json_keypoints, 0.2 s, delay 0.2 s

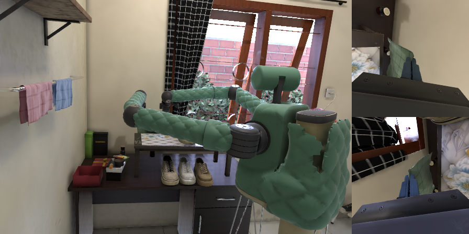R 990 -107 1117, 58 -40 -71, -59 40 -71, 2. L 1099 52 1115, 58 -40 -71, 59 -40 71, 2. Base. Camera -437 1147 1457, 70 -68 -19, -69 -72 6
{"right": {"points": [919.9, -58.8, 1201.7, 996.4, -110.9, 1124.6, 983.7, -102.3, 1109.2]}, "left": {"points": [1028.3, 99.9, 1199.6, 1104.9, 48.0, 1122.4, 1092.1, 56.5, 1107.1]}, "base": [0.0, 0.0, 0.000]}

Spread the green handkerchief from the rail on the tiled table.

{"right": {"points": [856.0, -13.5, 1141.4, 931.7, -65.7, 1063.6, 920.0, -57.8, 1049.5]}, "left": {"points": [964.4, 145.8, 1140.1, 1040.3, 94.0, 1062.4, 1028.6, 101.9, 1048.2]}, "base": [0.1, -0.2, -0.001]}
